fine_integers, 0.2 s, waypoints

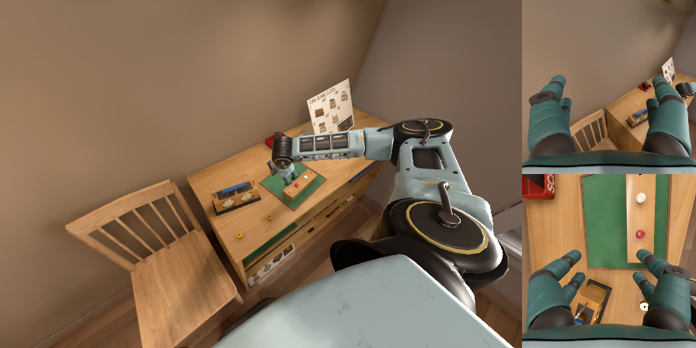R 471 -383 133, 28 -31 -91, -96 -14 -25, 73, tips 18 -45 131, 19 45 131, -19 44 131, -19 -45 131. L 435 197 562, 78 -60 -14, -61 -79 -1, 112, tips 19 66 131, 19 -66 131, -19 -66 131, -19 66 131. Base. Head -33 48. Camera 118 -43 673, 55 -37 -75, -55 -83 0
47107,-38335,13327,22440,-20311,6631,7317,1846,-4467,13063,1857,4471,13110,-1857,4440,13079,-1857,-4465,13100,43513,19666,56154,19872,-6841,17282,11170,1858,6612,13103,1857,-6615,13100,-1857,-6615,13100,-1857,6615,13100,0,0,0,-5836,8450

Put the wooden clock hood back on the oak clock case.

44980,-44684,11954,22216,-18994,5503,7271,1846,-4521,13117,1857,4418,13083,-1857,4508,13126,-1857,-4461,13143,43541,19677,56143,19889,-6831,17278,11170,1858,6612,13103,1857,-6616,13100,-1857,-6616,13100,-1857,6616,13100,-3,-11,-2,-5833,8447
